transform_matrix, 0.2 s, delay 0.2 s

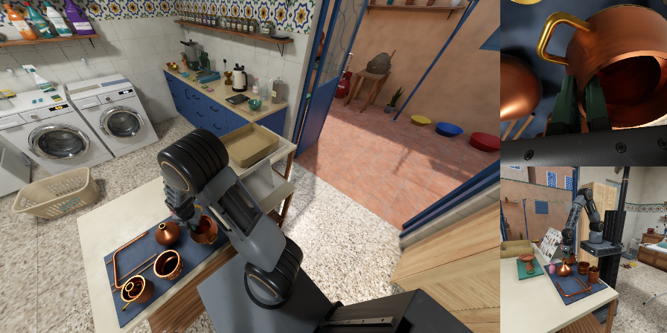R 409 121 919, -1 0 -100, -65 -76 0, 9. Base. Camera 4 118 1613, 55 -42 -72, -61 -80 0
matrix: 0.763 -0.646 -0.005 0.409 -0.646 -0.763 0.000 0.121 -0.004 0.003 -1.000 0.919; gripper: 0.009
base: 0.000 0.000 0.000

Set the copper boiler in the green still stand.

matrix: 0.763 -0.646 -0.007 0.410 -0.646 -0.763 0.000 0.121 -0.005 0.004 -1.000 0.948; gripper: 0.000
